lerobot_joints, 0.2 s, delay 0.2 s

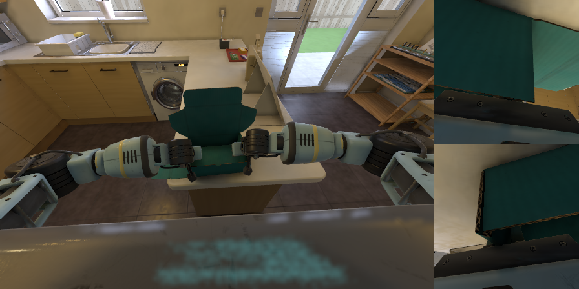R joints 81 37 -94 111 -139 74 -100, 481 -133 23, 51 3 -86, -5 100 1, 15. L joints 74 29 -89 109 -148 85 -93, 478 94 20, 56 3 -83, -6 100 0, 2. Torso joints 513. Base. Head -3 49. Camera 94 -4 525, 66 -4 -75, -6 -100 0
{"right_j1.pos": 80.5, "right_j2.pos": 36.8, "right_j3.pos": -93.6, "right_j4.pos": 111.2, "right_j5.pos": -139.0, "right_j6.pos": 74.3, "right_j7.pos": -100.3, "right_grip.pos": 13, "left_j1.pos": 74.1, "left_j2.pos": 28.6, "left_j3.pos": -88.7, "left_j4.pos": 109.2, "left_j5.pos": -148.0, "left_j6.pos": 84.6, "left_j7.pos": -92.9, "left_grip.pos": 2, "t1.pos": 512.7, "forward.pos": 0.0, "left.pos": 0.0, "turn_left.pos": 0.0, "pan.pos": -3.2, "tilt.pos": 48.9}

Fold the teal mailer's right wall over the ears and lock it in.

{"right_j1.pos": 80.2, "right_j2.pos": 37.0, "right_j3.pos": -94.0, "right_j4.pos": 111.0, "right_j5.pos": -140.1, "right_j6.pos": 73.3, "right_j7.pos": -100.5, "right_grip.pos": 4, "left_j1.pos": 73.8, "left_j2.pos": 28.5, "left_j3.pos": -89.3, "left_j4.pos": 108.8, "left_j5.pos": -148.9, "left_j6.pos": 84.2, "left_j7.pos": -92.5, "left_grip.pos": 0, "t1.pos": 510.9, "forward.pos": -0.1, "left.pos": 0.1, "turn_left.pos": 0.0, "pan.pos": -3.2, "tilt.pos": 48.9}
